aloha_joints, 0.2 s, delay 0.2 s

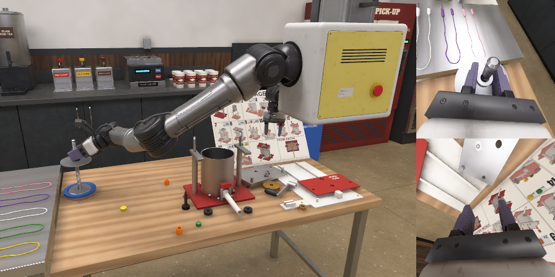R joints 95 17 -126 111 80 -56 134, 411 -51 188, 1 0 -100, 61 79 1, 48. L joints 12 56 -11 65 -5 -54 -97, 465 792 170, 30 83 -47, 94 -34 0, 29. Torso joints 435. Base. Camera -780 709 631, 89 -33 -33, -35 -94 1
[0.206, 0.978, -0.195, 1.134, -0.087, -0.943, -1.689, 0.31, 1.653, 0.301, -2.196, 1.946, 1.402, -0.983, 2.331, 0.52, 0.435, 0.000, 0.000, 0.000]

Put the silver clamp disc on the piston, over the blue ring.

[0.293, 0.860, -0.257, 0.885, -0.245, -0.782, -1.589, 0.19, 1.653, 0.300, -2.195, 1.945, 1.402, -0.982, 2.330, 0.51, 0.436, 0.000, 0.000, 0.000]
